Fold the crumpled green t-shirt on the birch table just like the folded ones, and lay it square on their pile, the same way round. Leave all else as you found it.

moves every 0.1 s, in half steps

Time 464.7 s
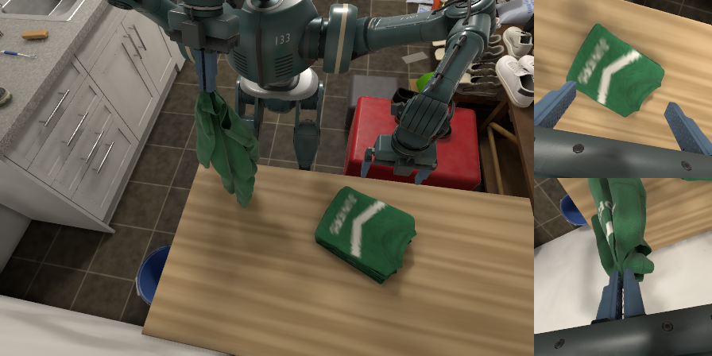C560 R464606361485592464593501463004e418587422 L561665341501600501598500481110e601611404

hold
hold
hold
hold
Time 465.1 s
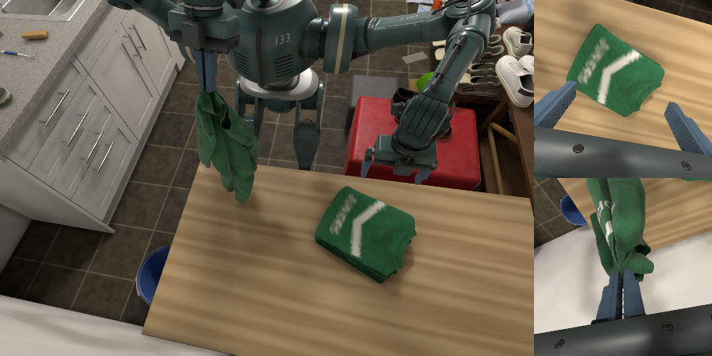C560 R464606361485592464593501463004e418587422 L561665341501600501598500481110e601611404

hold
hold
hold
hold
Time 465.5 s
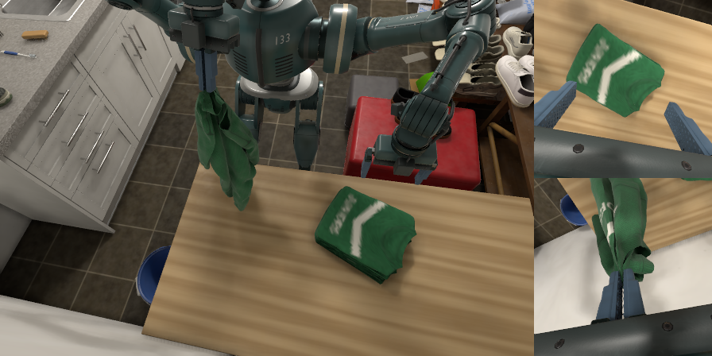C560 R464606361485592464593501463004e418587422 L561665341501600501598500481110e601611404

hold
hold
hold
hold
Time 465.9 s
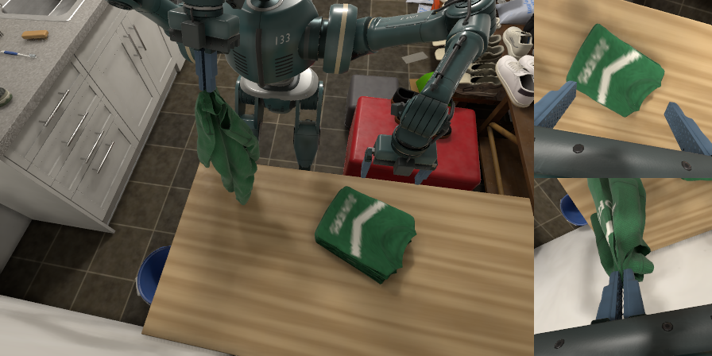C560 R464606361485592464593501463004e418587422 L561665341501600501598500481110e601611404

hold
hold
hold
hold
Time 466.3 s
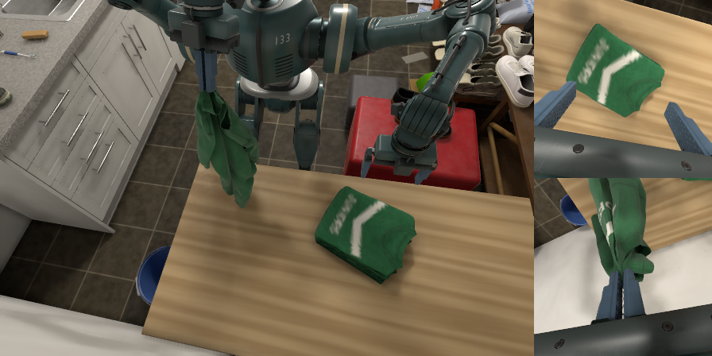C560 R464606361485592464593501463004e418587422 L561665341501600501598500481110e601611404

hold
hold
hold
hold
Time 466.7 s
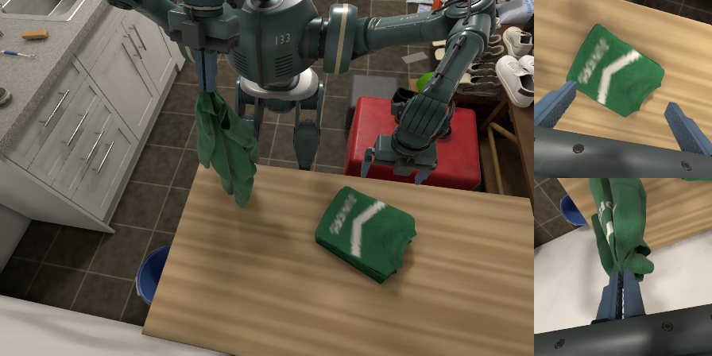C560 R464606361485592464593501463004e418587422 L561665341501600501598500481110e601611404

hold
hold
hold
hold
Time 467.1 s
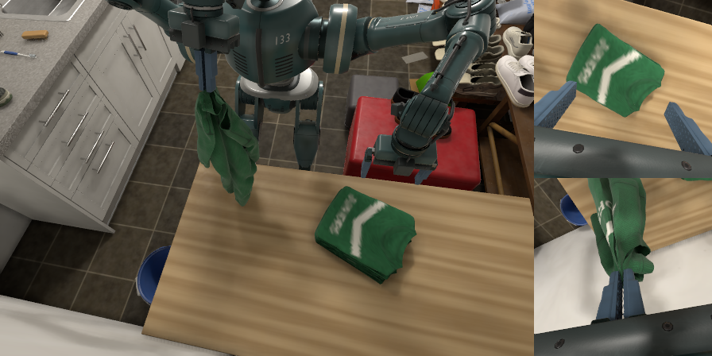C560 R464606361485592464593501463004e418587422 L561665341501600501598500481110e601611404

hold
L503500496498498500500
L506498489492496500500
L510498484488496500500
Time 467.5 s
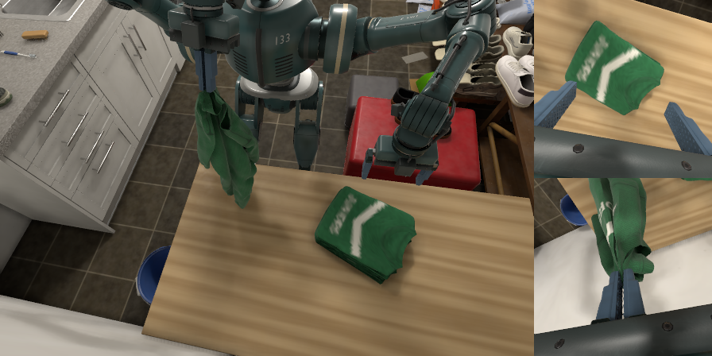C560 R464606361485592464593500463004e418587422 L562665340501600498598499482110e601611405

L513496478484494499500e507498514
L518494471478492499500e509496518
L522490464471490500500e512498521
L525486458469490502500e516500524
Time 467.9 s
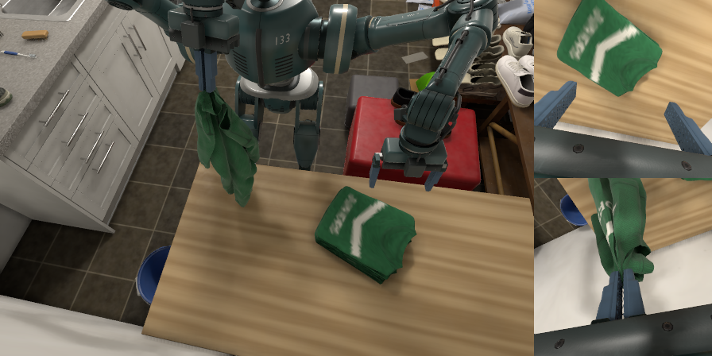C560 R464606361485592464593500463004e418587422 L565664335501599485599497487110e603611408

L527482457465490503500e515500526
L528476453461490502500e519504528
L527468450456490503500e519508528
L527462448454492507500e520508533
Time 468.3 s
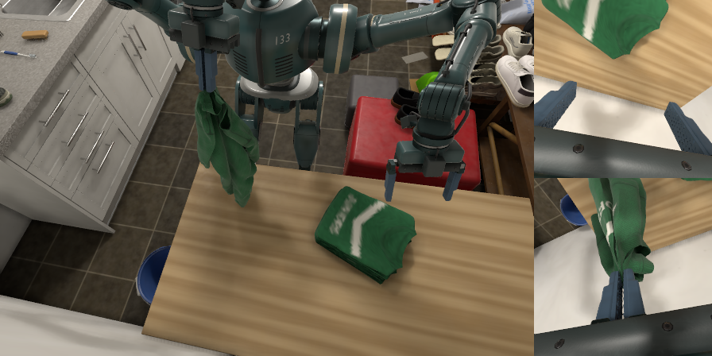C560 R464606361485592464593500463004e418587422 L571659325502591458600496496110e607611414

L524454452451496508500e521510535
L517446457449500508500e523514535
L508440459447504511500e523518535
L499436467446508513500e521520535
